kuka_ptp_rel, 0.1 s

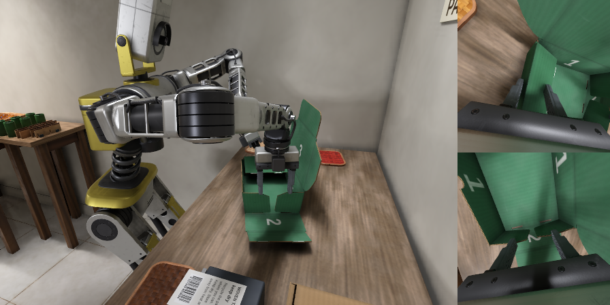R joints 104 38 -111 105 97 -75 -28, 433 -145 88, 1 1 -100, 100 4 1, 71. L joints 112 31 -126 126 59 -53 112, 417 80 74, 44 -16 -88, 5 -98 21, 42. Torso joints 360. Base. Camera 351 -780 465, -7 92 -38, 100 6 -3

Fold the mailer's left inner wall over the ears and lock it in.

R: GRIP(71.1)
L: GRIP(41.9)
